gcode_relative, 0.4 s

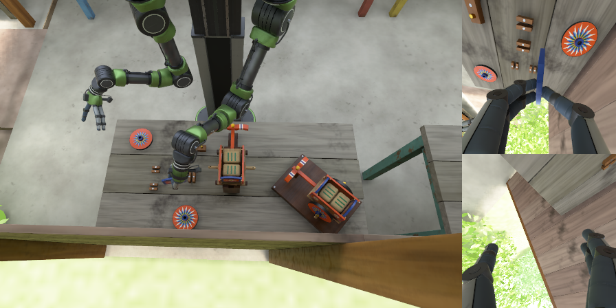R 334 -578 202, 78 -20 -59, 46 83 32, 126, tips 0 -75 146, 12 74 147, -12 74 147. L 606 -155 255, 1 -40 -92, 99 11 -4, 3, tips 0 11 145, 12 -10 147, -12 -9 147. Base. Camera 882 108 1302, -35 -3 -94, -3 100 -2

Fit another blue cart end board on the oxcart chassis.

T2 G91 G1 X-44.0 Y79.1 Z23.5 A-0.2 B-0.3 C-1.1 S0.0
